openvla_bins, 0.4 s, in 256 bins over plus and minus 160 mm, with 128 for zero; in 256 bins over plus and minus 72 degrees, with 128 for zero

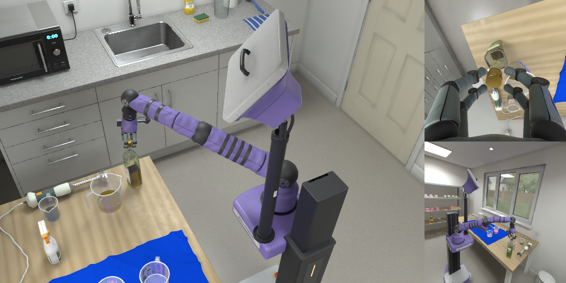R -376 -1 1976, -16 70 70, 27 71 -65, 32, tips 18 -24 147, 18 24 146, -18 24 147, -18 -24 147. Camera 2458, 2 -73 -69

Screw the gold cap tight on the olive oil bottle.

128 127 129 122 114 119 63 128 128 128 128 128 128 128 128 128 128 128 128
